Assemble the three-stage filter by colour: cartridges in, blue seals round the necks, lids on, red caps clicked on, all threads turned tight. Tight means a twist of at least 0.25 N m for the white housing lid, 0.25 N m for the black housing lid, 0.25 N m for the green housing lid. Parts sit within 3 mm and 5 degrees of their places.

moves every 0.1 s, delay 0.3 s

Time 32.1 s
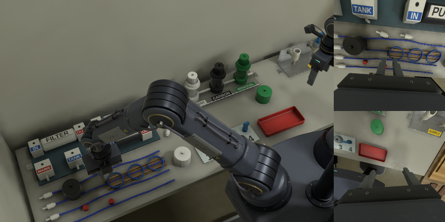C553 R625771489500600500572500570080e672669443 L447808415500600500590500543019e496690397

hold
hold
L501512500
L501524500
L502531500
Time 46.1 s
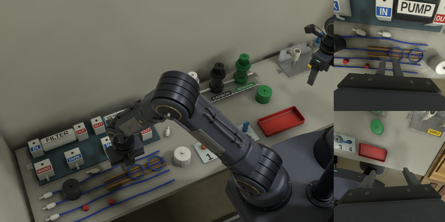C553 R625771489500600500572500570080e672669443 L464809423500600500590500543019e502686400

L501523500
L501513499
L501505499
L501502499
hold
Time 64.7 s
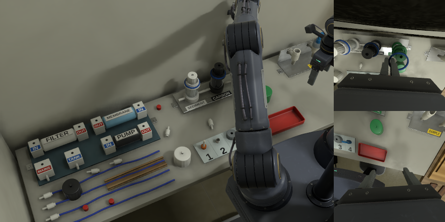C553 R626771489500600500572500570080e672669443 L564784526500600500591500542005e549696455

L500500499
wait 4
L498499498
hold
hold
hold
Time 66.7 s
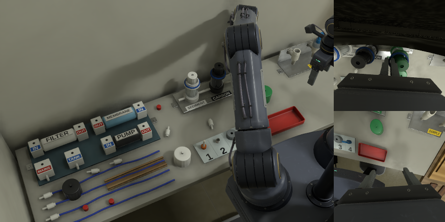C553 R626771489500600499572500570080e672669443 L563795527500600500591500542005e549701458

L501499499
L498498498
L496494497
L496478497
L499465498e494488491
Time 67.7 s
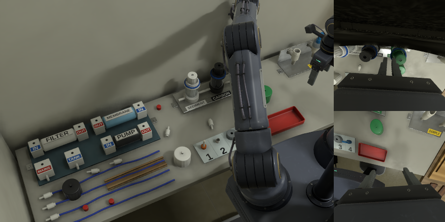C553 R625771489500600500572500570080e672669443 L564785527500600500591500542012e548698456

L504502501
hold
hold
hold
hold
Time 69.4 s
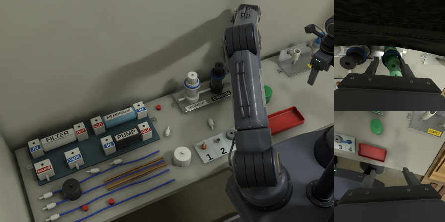C553 R626771489500600499572500570080e672669443 L569796529509599505590489541058e545702458

L500496499498500505500
L501494499495500512500
L501493499493500515494
L501495499495500511500
L499498499498500505500
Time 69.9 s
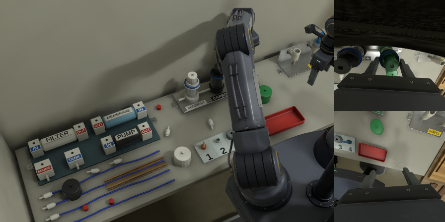C553 R625771489500600499572500570080e672669443 L570795530513599506590486541058e546702459

hold
L500500499
L500503499500500500500
L500507499
L499509499
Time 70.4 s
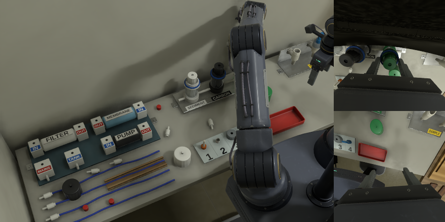C553 R625771489500600499572500570080e672669443 L570794530500600500591500542052e552703460

L499508498
L499508498
L499508498
L499506498
L499504498
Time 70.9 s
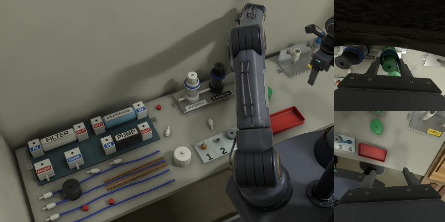C553 R626771489500600500572500570080e672669443 L571797530500600500591500542052e553705461

hold
hold
L499489498
L498474498500500500528
L497456495
R498500499 L493451488500499500500
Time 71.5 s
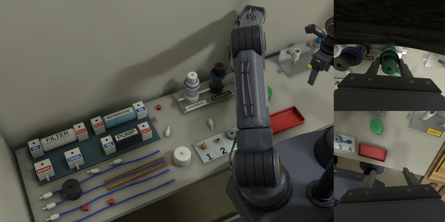C553 R626771489500600499572500570080e672669443 L571798530500600500591500542052e553705461

R490508503 L483466472500497500500
R480517510 L471488456500495500500
R468527517 L464503445500494500500
R460533521501499500500 L463507444499494500500
R455538524 L465509444499494500500
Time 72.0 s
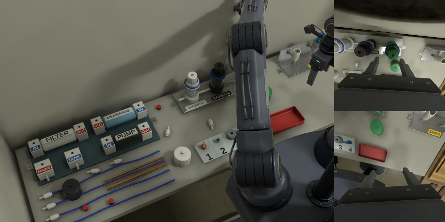C553 R622775491500600499572500570080e663667446 L564781520500600501589500545080e547691450

R454539525 L465512445499494500500
R456540524 L465513444500495500500
R460538521 L465514445500495500500
R471533515 L466514445500494500500
R481527510 L466514445499494500500
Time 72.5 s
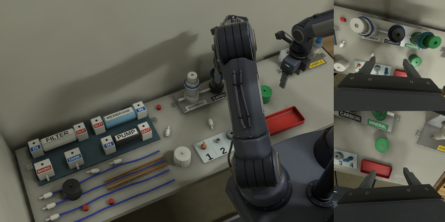C553 R600794503501600500571500570080e629674464 L546786493500600501584500554080e536679431

R491517504 L466514445499494500500
R497508501 L467514447499494500500
R500503500 L466514446500494501500
L467514447500495501500
L468515448500495500500
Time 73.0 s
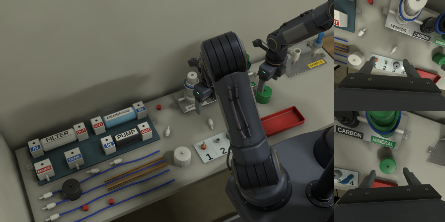C553 R591806508500600500571500570080e618682472 L529793468500600500579499562080e528674416

L471515452499495500500
L478516464499496500500
L486517477
L493514489500499501500
L498508496
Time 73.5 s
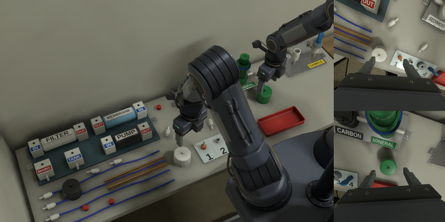C553 R591806508500600500571500570080e617683473 L513801442500600500573500569080e521674405

L500503499
hold
hold
hold
hold
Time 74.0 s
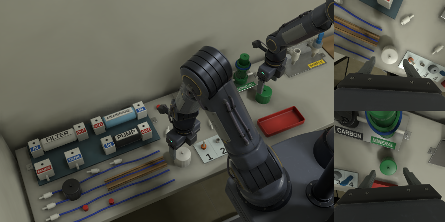C553 R591806508500600500571500570080e618683473 L510806438500600500572500570080e519676408

L502499500
R502500500
L502500500
L502500500
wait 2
L501509499
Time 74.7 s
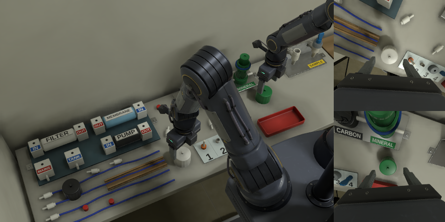C553 R592806509500600500571500570080e618683473 L510806439500600500572500570080e520676409

L500520500
L500530500
L500532500
L501528500
L501520500
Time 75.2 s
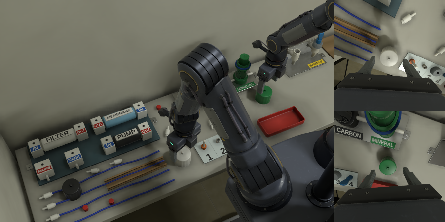C553 R592806509500600500571500570080e618683473 L510815439500600500572500570080e517680417

L501510499
L501503499
hold
L501499500500500500460
L500499500500500500460
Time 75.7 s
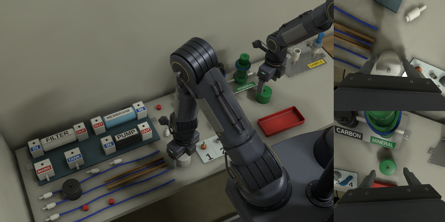C553 R592806509500600500571500570080e618683473 L510823439500600500572500570080e514687427

L500499499500500500460
L501499499
L501499499500500500460
L501499500500500500490
L501499499500500500490
L501499499500500500490
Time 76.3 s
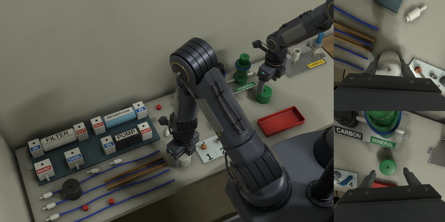C553 R592806509500600500571500570080e618683473 L510823439500600500572500570058e514687427

hold
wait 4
L501487500
L501473500
L501457500
L501448501500499500500
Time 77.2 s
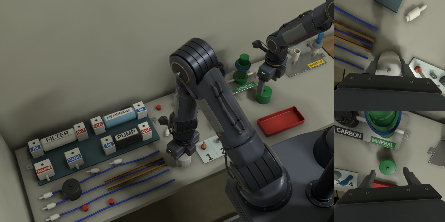C553 R591806509500600500571500570080e618683473 L510819439500600500572500570058e514685425

L502444510500493500500
L504450522500487500500
L507463538500478500500
L508476550500471500500
L509484557500467500500e505505532
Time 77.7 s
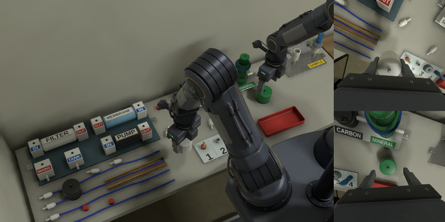C553 R592806508500600500571500570080e618683473 L511797443500600500565500576058e524672402

L509485557500467500500
L510485556501466500500
L510485555501467500500
L510486556501466500500
L509488555500467500500
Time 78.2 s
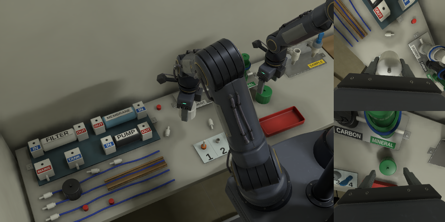C553 R591806509500600500571500570080e618683473 L515787470500600500516500599058e528674415

L509492553500468500500
L508495549501471500500
L506498539501476501500
L504499528501483501500
L503500517501490500500
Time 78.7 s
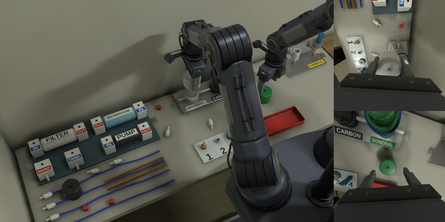C553 R592806509500600500571500570080e618683473 L520782498500600499460501592058e536681434

L502500509501494500500
hold
L500499500
hold
hold
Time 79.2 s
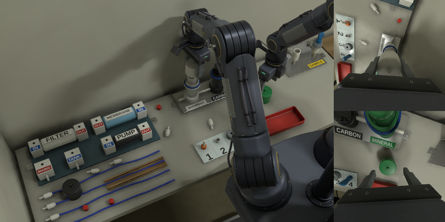C553 R592806509500600500571500570080e618683473 L521782507500600501444499583058e539684441

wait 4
L500512498
L499524498
L499529499
L499524500
L500516499
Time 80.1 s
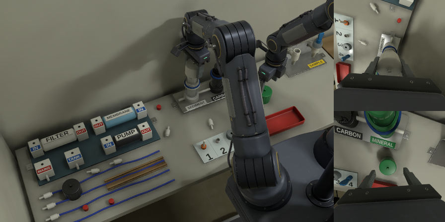C553 R592806509500600500571500570080e618683473 L521787507500600500444500583058e539686443

L501507499500500500500
L501503499
L501503499
L501504498
L501506498500504500500
